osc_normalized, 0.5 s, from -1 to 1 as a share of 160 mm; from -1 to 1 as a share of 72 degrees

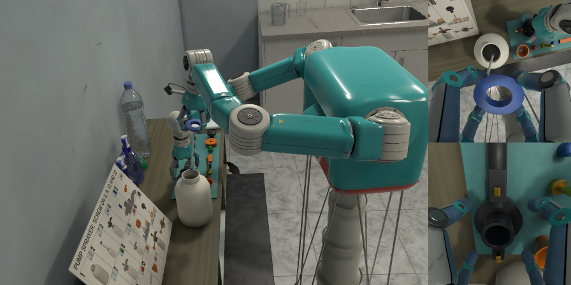R 554 -217 65, 1 1 -100, -64 77 0, 92, tips 0 -52 123, 52 0 123, 0 53 123, -52 0 123. L 489 -39 361, 14 -9 -99, 45 -88 15, 45, tips 0 28 122, 29 0 122, 0 -30 122, -29 0 122. Base. Camera 431 1061 981, 0 -85 -53, -100 5 -8

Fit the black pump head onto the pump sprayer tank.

[0.009, -0.004, -0.210, -0.005, -0.004, 0.007, -0.29, 0.000, 0.051, 0.000, -0.053, 0.000, 0.000, 0.000, -0.055, 0.000, 0.053, 0.000, 0.001, 0.098, 0.015, -0.433, 0.047, 0.054, 0.000, 0.52, 0.000, 0.000, 0.000, 0.000, 0.000, 0.000, 0.000, 0.000, 0.000, 0.000, 0.000, 0.000, 0.000, 0.000, 0.000]
